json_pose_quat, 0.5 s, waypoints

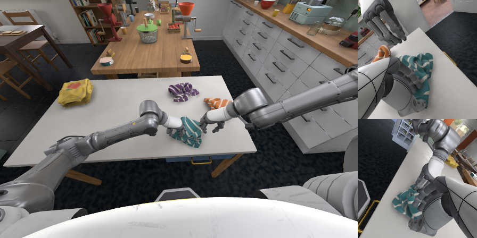R 426 -188 903, 0 0 -100, 22 98 0, 26, tips 15 30 134, 25 72 136, 6 72 135, -11 73 131. L 459 -20 825, 0 0 -100, -5 100 0, 24, tips 15 -31 134, 25 -70 135, 7 -71 135, -11 -71 131. Base. Camera 129 -7 1412, 60 -5 -80, -9 -100 0
{"right": {"position": [0.426, -0.188, 0.903], "rotation": [0.002, 0.110, 0.994, 0.001], "gripper": 0.026, "thumb": [0.015, 0.030, 0.134], "index": [0.025, 0.072, 0.136], "middle": [0.006, 0.072, 0.135], "ring": [-0.011, 0.073, 0.131]}, "left": {"position": [0.459, -0.020, 0.825], "rotation": [0.002, -0.027, 1.000, -0.001], "gripper": 0.024, "thumb": [0.015, -0.031, 0.134], "index": [0.025, -0.070, 0.135], "middle": [0.007, -0.071, 0.135], "ring": [-0.011, -0.071, 0.131]}, "base": [0.000, 0.000, 0.000]}

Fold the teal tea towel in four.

{"right": {"position": [0.427, -0.188, 0.903], "index": [0.025, 0.071, 0.136]}, "left": {"position": [0.459, -0.020, 0.818], "rotation": [0.002, -0.027, 1.000, 0.000], "thumb": [0.015, -0.032, 0.134], "ring": [-0.012, -0.071, 0.131]}}
